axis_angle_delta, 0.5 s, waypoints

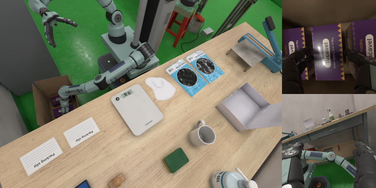R 542 -44 842, -13 99 -7, 91 9 -40, 152, tips 0 -92 177, 15 90 178, -15 90 178. L 774 57 121, 29 1 -96, -24 -97 -8, 101, tips 0 60 177, 15 -66 178, -15 -62 178. Camera 708 782 1576, -40 -28 -87, -79 58 18

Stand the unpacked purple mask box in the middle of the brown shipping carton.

left position: 0.0 -0.1 2.1; gripper: 10.0; thumb: 0.0 0.2 0.0; index: 0.0 0.3 0.0; middle: 0.0 0.0 0.0
